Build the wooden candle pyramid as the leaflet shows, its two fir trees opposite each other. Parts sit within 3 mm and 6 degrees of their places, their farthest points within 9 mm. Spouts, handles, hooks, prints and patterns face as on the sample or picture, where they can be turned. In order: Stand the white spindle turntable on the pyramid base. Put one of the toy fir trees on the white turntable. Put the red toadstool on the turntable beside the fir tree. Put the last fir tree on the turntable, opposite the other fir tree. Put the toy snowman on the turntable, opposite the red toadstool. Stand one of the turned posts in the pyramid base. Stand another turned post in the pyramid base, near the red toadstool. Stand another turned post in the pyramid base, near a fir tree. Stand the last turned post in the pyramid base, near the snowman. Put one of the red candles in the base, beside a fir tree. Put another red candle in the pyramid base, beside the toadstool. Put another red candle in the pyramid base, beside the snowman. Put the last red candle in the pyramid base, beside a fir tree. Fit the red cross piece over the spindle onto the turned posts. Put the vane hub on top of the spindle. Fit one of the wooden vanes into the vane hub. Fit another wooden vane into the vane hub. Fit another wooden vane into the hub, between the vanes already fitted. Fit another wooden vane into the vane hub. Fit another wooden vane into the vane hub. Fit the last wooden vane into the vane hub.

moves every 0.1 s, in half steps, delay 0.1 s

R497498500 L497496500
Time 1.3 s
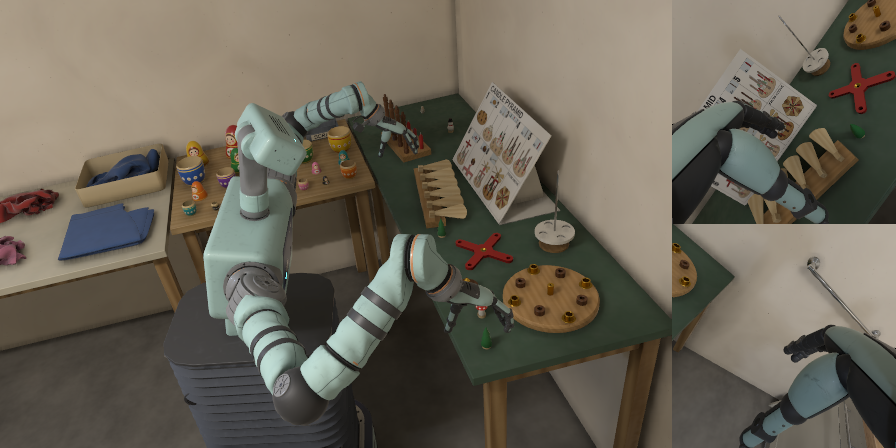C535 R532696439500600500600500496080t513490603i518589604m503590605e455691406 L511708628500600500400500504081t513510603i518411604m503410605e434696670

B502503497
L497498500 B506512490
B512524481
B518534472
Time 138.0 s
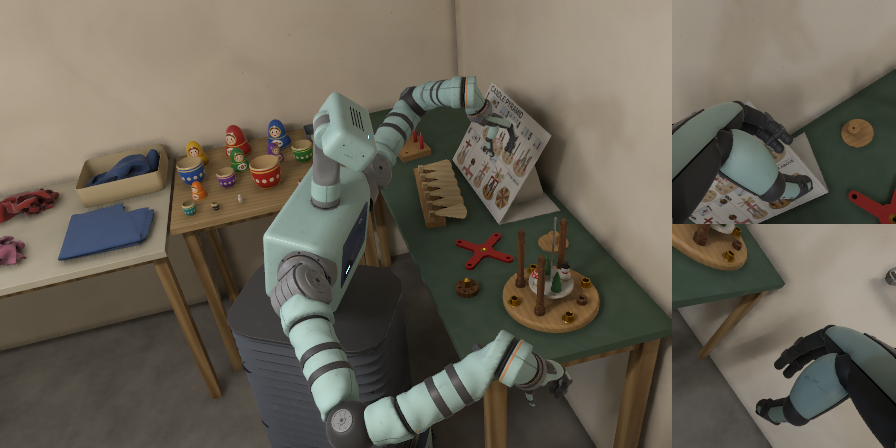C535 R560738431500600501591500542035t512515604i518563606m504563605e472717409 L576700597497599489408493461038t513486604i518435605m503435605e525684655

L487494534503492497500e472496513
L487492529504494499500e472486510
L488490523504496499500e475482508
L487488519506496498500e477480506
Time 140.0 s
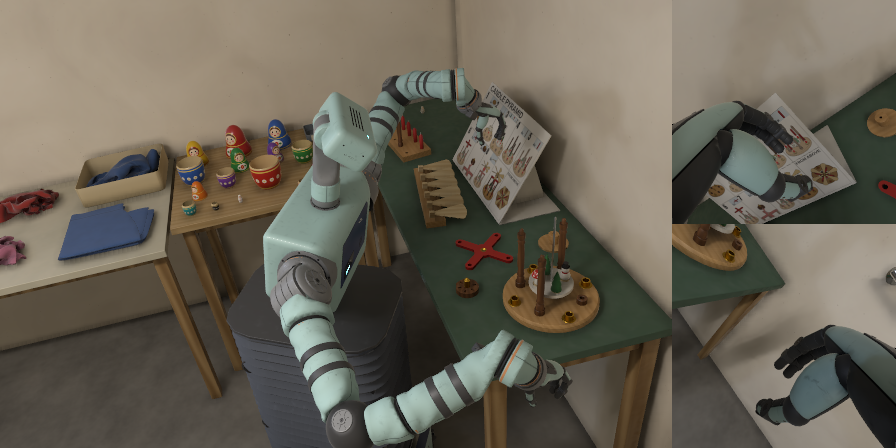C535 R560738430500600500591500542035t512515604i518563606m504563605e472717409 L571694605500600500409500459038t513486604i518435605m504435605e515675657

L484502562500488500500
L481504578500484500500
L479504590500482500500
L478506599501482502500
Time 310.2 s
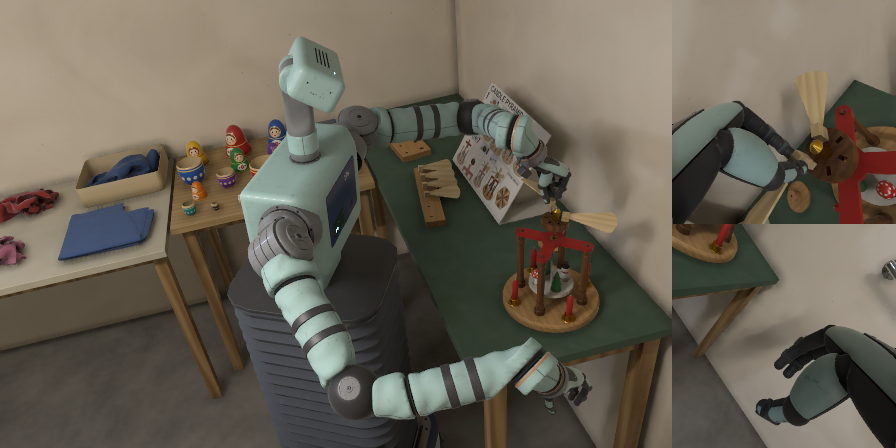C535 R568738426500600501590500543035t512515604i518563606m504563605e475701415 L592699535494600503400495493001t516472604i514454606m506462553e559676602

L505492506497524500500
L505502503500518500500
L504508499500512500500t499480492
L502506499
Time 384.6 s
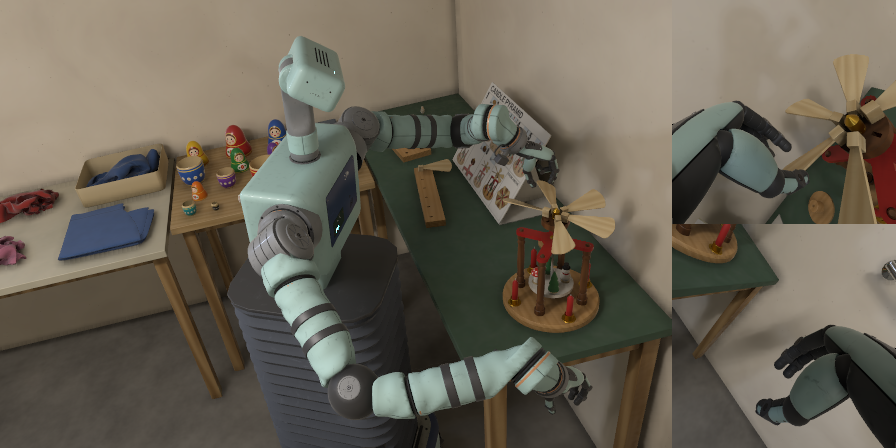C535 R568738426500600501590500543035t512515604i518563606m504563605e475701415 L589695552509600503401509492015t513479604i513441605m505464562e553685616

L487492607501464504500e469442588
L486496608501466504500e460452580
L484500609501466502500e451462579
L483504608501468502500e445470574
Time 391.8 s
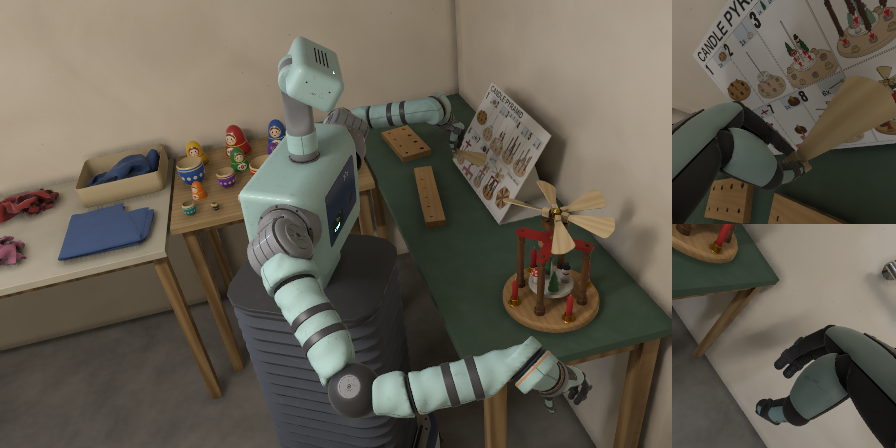C535 R568738426500600500590500543035t512515604i518563606m504563605e476702415 L558730661495600503430498429001t513470604i513451605m505463553e472695663

L541440411497540500500
L539442413497540500500
L537444410497540500500m500499499
L535444408498540501500
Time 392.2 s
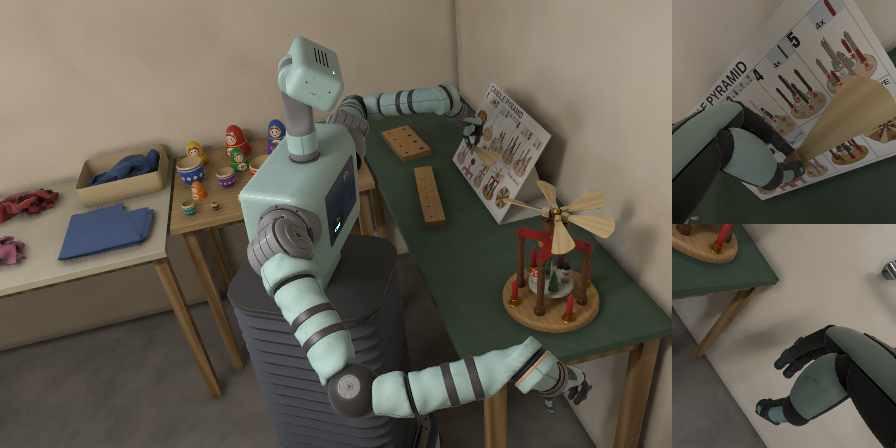C535 R568738426500600500590500543035t512515604i518563606m504563605e476702415 L569716639495600504410497456001t513470604i513451605m505463553e488685665

L531444406497540503500
L530446405496542501500
L526448403497542500500
L523450400497540500500
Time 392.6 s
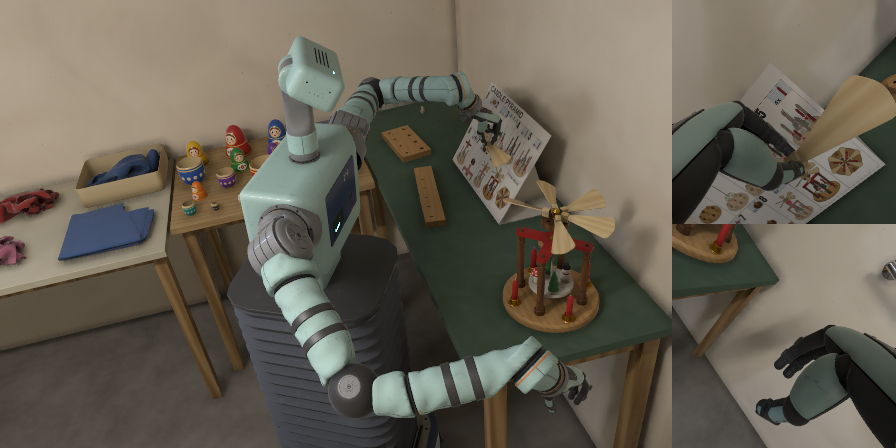C535 R568738426500600500590500543035t512515604i518563606m504563605e475702415 L575707621495600504402496482001t513470604i513451605m505462553e499675664

L522454398496542501500
L519456398496544501500e554408465
L515462415496538498500e547444469
L511470431496530498500e549512480
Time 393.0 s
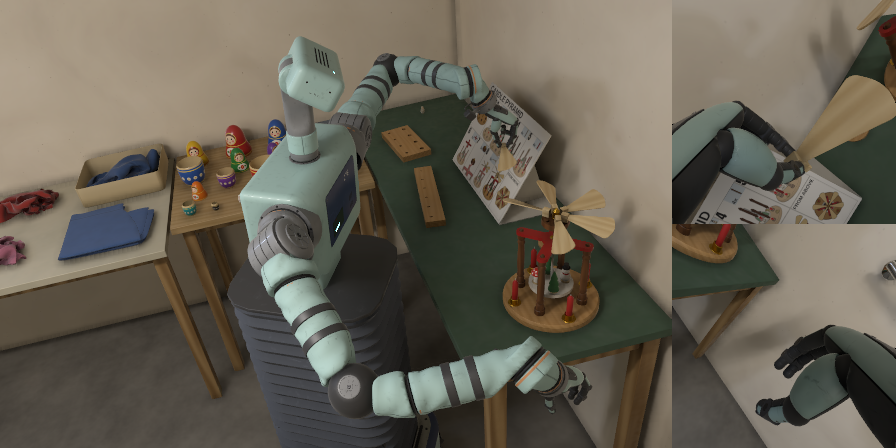C535 R568738426500600500590500543035t512515604i518563606m504563605e475702415 L580698599495600505401495514001t513470604i513451605m505462553e512656658

L509474433496528501500
L509476420498536501500
L510476403498544501500
L507478390498548501500
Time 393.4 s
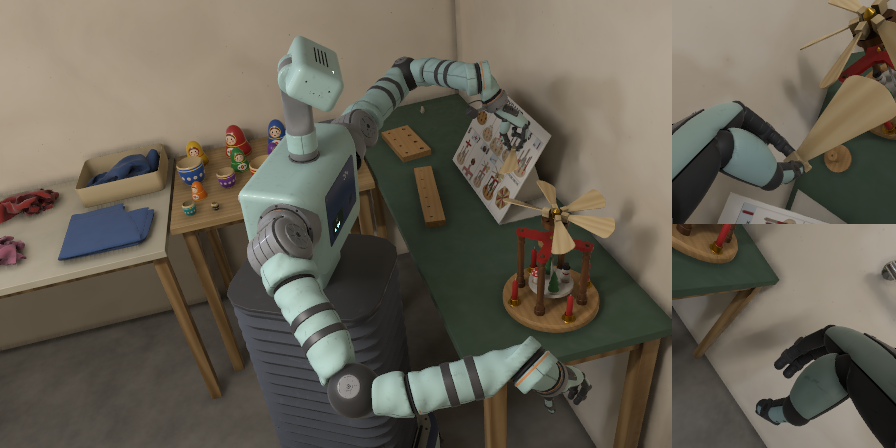C535 R568738426500600500590500543035t512515604i518563606m504563605e475701415 L583692580496600505409494541001t513470604i513451605m505462553e530666649

L505482387498550501500
L502488387497552500500
L500496391497554500500e567542408
L500506396498556501500e557544406
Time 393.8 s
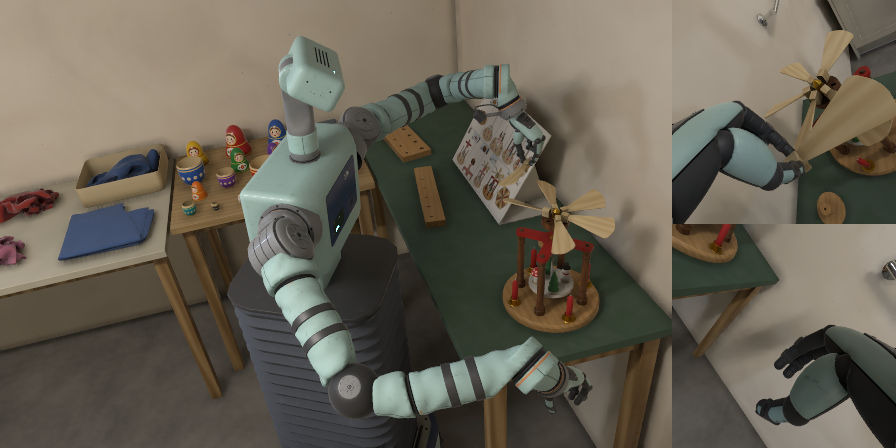C535 R568738426500600500590500543035t512515604i518563606m504563605e475701415 L585689555497600506432493573001t513470604i513451605m505462553e547674630

L500514403498556501500e545540408
L504526411498550501500e534540412
L505538418498540501500e523542416
L505538441499526498500
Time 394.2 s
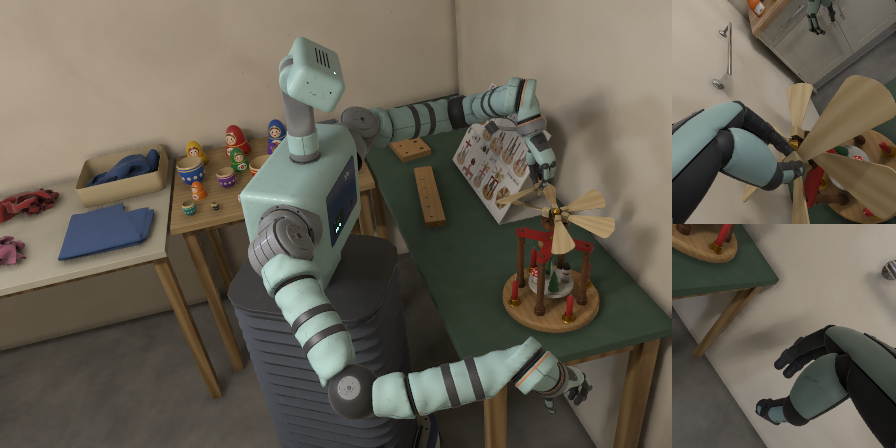C535 R568738426500600500590500543035t512515604i518563606m504563605e475702415 L586694534498600507466492594001t513470604i513451605m505462553e555683611

L507534468499512498500
L504520489
hold
hold
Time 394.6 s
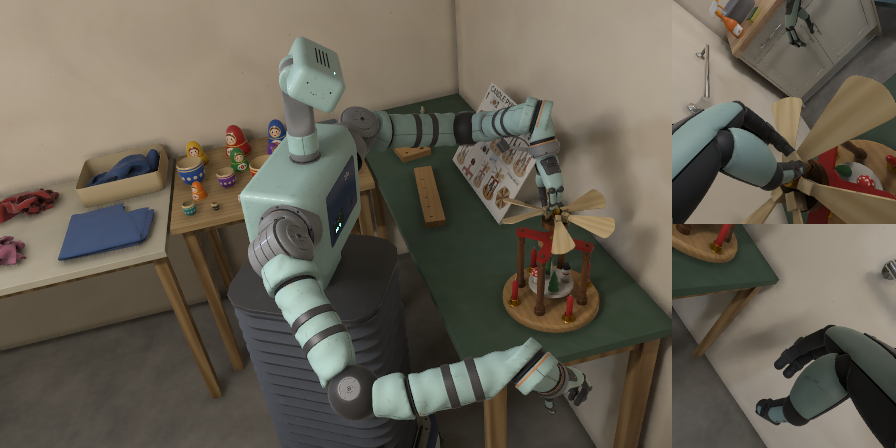C535 R568738426500600501590500543035t512515604i518563606m504563605e475701415 L587700527499600508475492596001t513470604i513451605m505462553e556686606

L500498503
hold
L498498501499496498500
L498498501499492498500t502489496
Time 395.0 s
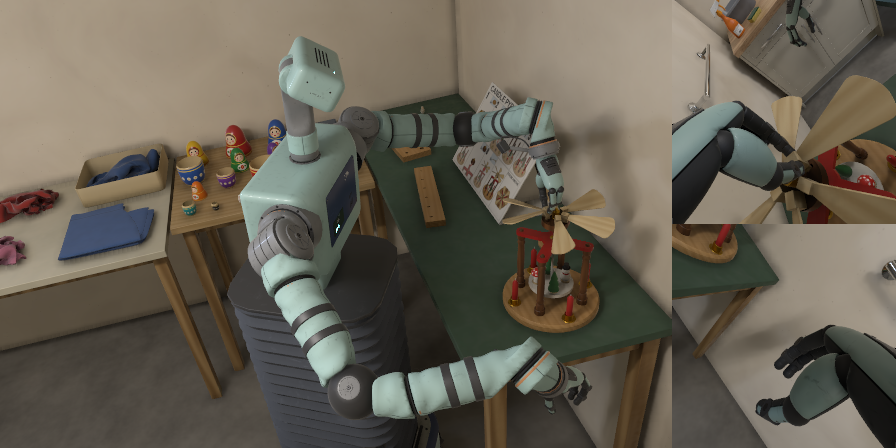C535 R568738426500600500590500543035t512515604i518563606m504563605e475701415 L587701527499600507474493596001t513470604i513451605m505462553e556686607

L500498500497488500500
L500500500497484500500
L500500500497484500500
L500498500499488498500
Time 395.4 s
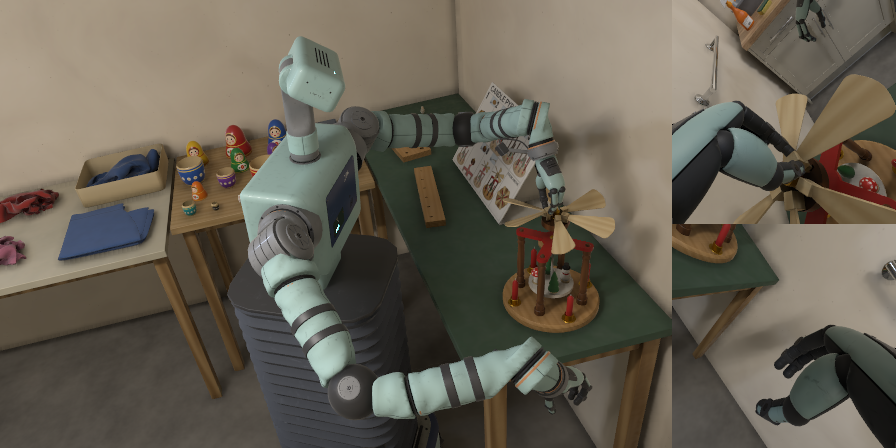C535 R568738426500600500590500543035t512515604i518563606m504563605e475701415 L588701527499600505464495593001t514470604i513451605m505462553e555687608

L498500501499492498500
L498502501
L497504503
L497508503
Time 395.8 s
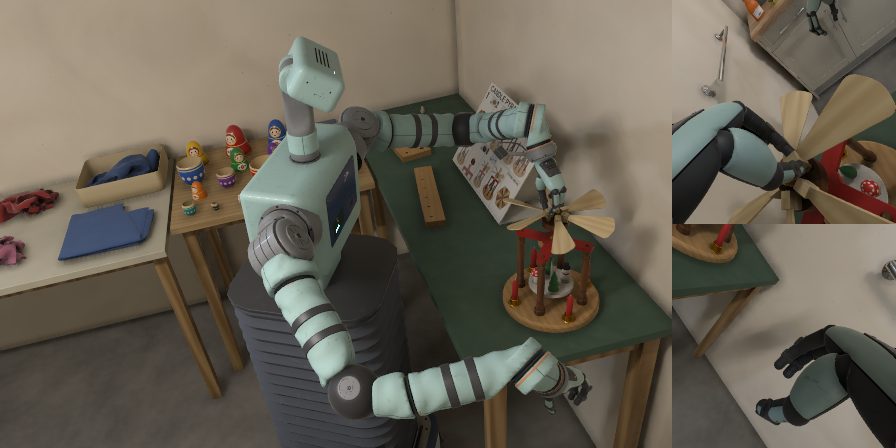C535 R568738426500600500590500543035t512515604i518563606m504563605e475701415 L588702527499600504460496591001t514470604i513451605m505462553e555688608

hold
L498500501
hold
hold
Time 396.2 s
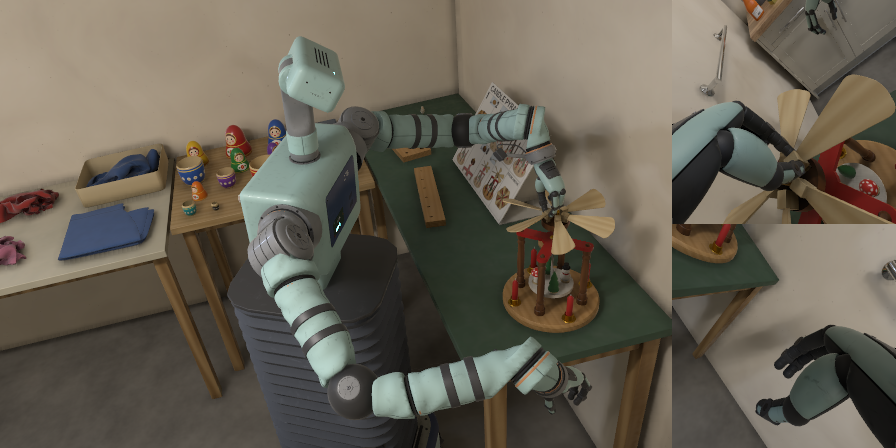C535 R568738426500600500590500543035t512515604i518563606m504563605e475701415 L588703527499600504460496591001t514470604i513451605m505462553e555688608

L500504503497500500500
L501508504494500499500
L501512504496500501500
L501516504
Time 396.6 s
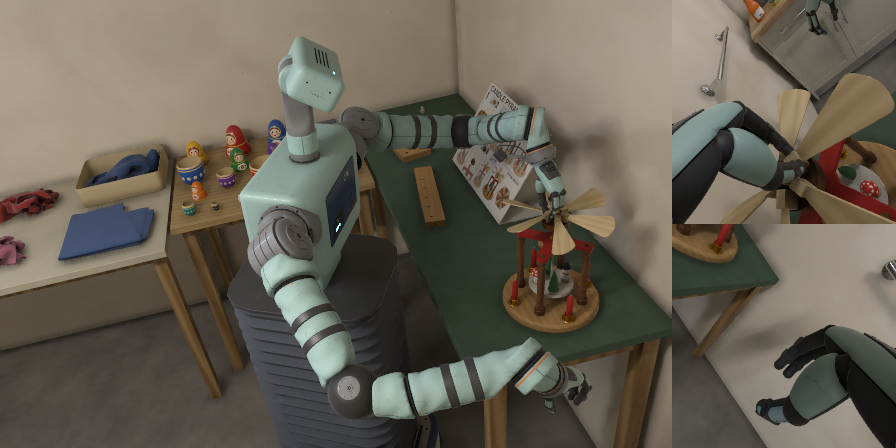C535 R568738426500600501590500543035t512515604i518563606m504563605e475701415 L588704527499600502460498591001t514470604i513451605m505462553e554690609

L500518503
L498516501
L498512501
hold
